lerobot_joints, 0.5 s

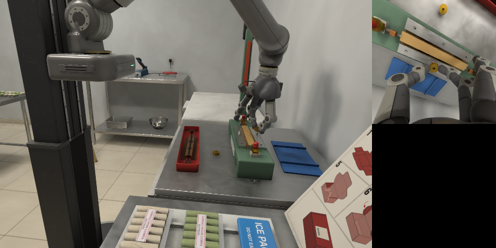R joints 2 49 1 92 -9 48 -131, 649 6 112, -3 6 -100, -41 91 7, 19, tips 0 -22 176, 30 99 175, 0 20 178, -30 107 171. Torso joints 944. Base. Camera 471 -794 366, -9 94 -32, 99 11 3
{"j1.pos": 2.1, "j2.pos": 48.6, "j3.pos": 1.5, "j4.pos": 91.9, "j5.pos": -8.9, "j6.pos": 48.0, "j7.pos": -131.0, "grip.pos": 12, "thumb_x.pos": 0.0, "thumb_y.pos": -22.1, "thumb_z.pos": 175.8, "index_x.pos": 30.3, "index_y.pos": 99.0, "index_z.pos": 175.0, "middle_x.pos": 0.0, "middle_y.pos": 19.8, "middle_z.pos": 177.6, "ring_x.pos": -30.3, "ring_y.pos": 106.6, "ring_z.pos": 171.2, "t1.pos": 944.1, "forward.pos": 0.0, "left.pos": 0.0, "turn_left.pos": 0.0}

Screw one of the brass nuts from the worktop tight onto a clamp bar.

{"j1.pos": 2.3, "j2.pos": 48.8, "j3.pos": 1.5, "j4.pos": 91.9, "j5.pos": -8.8, "j6.pos": 47.8, "j7.pos": -131.1, "grip.pos": 2, "thumb_x.pos": 0.0, "thumb_y.pos": -15.9, "thumb_z.pos": 174.0, "index_x.pos": 30.3, "index_y.pos": 98.8, "index_z.pos": 175.1, "middle_x.pos": 0.0, "middle_y.pos": 11.5, "middle_z.pos": 174.6, "ring_x.pos": -30.3, "ring_y.pos": 108.0, "ring_z.pos": 170.6, "t1.pos": 944.1, "forward.pos": -0.1, "left.pos": 0.0, "turn_left.pos": 0.0}
